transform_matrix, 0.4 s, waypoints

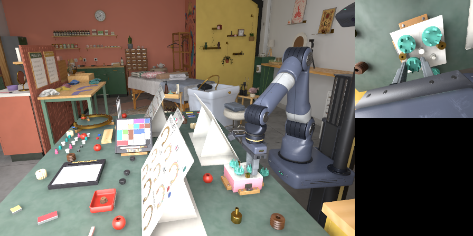R 404 259 78, 0 1 -100, 7 -100 -1, 36. Base. Camera 736 997 547, -6 -95 -31, -100 7 -3
matrix: 0.997 0.071 0.002 0.404 0.071 -0.997 0.005 0.259 0.003 -0.005 -1.000 0.078; gripper: 0.036
base: 0.000 0.000 0.000

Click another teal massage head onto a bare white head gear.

matrix: 0.997 0.071 0.001 0.405 0.071 -0.997 0.003 0.259 0.001 -0.003 -1.000 0.081; gripper: 0.026
